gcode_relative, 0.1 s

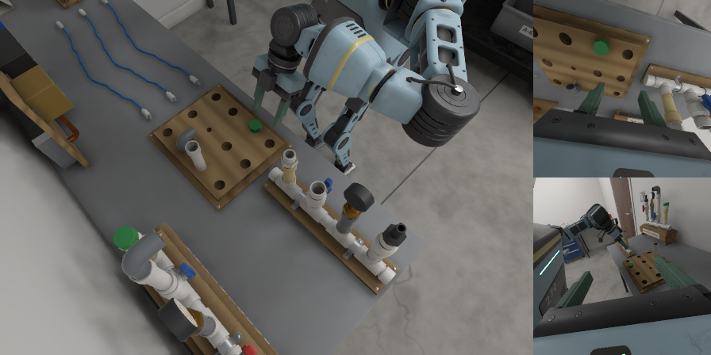R 392 -230 1147, 20 96 -18, 98 -21 -1, 110. L 475 186 1000, 40 4 -92, -10 99 0, 59. Base. Camera 754 592 1637, -24 -38 -89, -79 61 -5

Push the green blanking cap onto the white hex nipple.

T2 G91 G1 X-2.6 Y-15.5 Z-14.4
